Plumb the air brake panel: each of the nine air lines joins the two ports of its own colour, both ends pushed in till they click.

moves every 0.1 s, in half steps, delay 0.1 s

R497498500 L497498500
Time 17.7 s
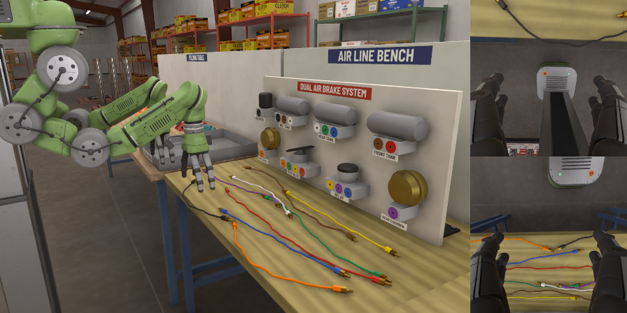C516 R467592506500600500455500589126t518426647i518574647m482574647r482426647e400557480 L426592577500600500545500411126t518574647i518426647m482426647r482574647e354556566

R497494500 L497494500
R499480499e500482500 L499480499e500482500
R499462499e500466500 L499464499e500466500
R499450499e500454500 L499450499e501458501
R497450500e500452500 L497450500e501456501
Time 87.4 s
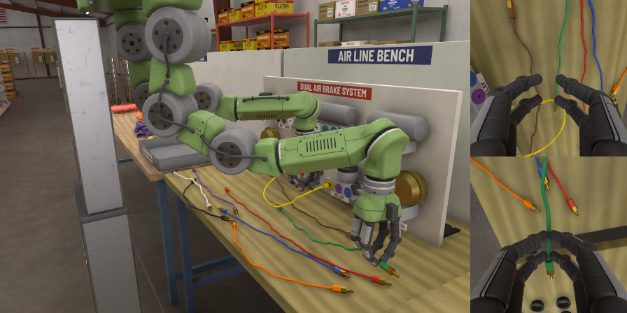C516 R571607415500600501597500524000t518493648i518508648m482508648r482491648e499551440 L551604517500600500404500471019t518517646i518483646m482483646r482517646e475534530

R492468408499520501500
R492472420497518500500
R493480442499514499500
R494486465499508499500
hold
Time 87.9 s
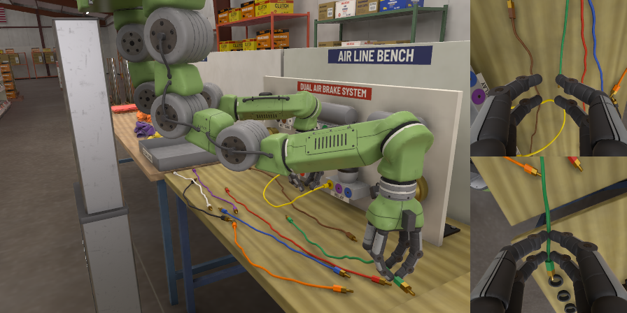C516 R570601397500600500600500510000t518493648i518508648m482508648r482491648e502547433 L551604516500600500404500471019t518517646i518483646m482483646r482517646e475534530

R497496497
hold
hold
R499482501 L491510498
R499466501 L484526494
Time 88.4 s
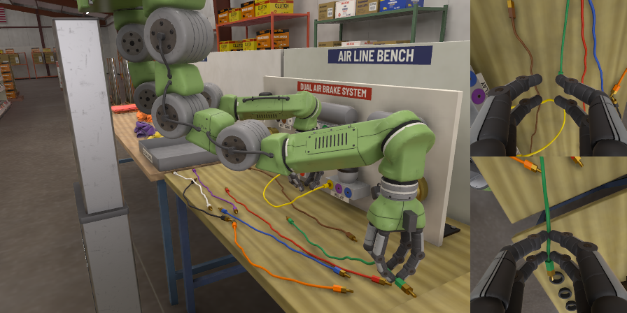C516 R570600395500600500600500509000t518493648i518508648m482508648r482491648e503547433 L551604517500600500404500471019t518517646i518483646m482483646r482517646e475534530

R497446500 L477542493
R496444502e508478497 L473550491
R496490502e506502497 L471552490e490514499
R496544502e503508500 L474550490499498499500e483522498
R499554501 L480540492
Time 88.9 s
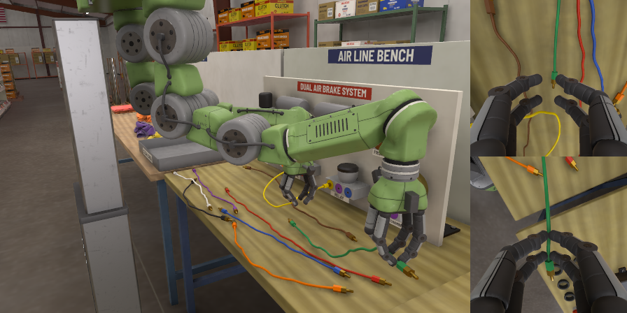C516 R570594396500600500600500510000t518493648i518508648m482508648r482491648e503544432 L545617514500600500404500471019t518517646i518483646m482483646r482517646e471539529

R499534501 L486526495
R497514500 L491512498
R496504502
Re506516497
Re507516498
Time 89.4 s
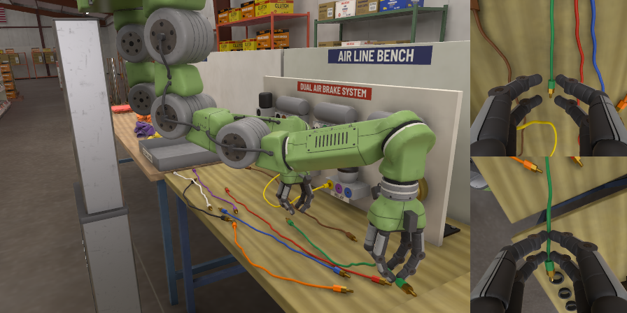C516 R570601395500600500600500510000t518493648i518508648m482508648r482491648e503546433 L543622513500600500405500470019t518517646i518483646m482483646r482517646e469542529

hold
hold
hold
hold
L496506496
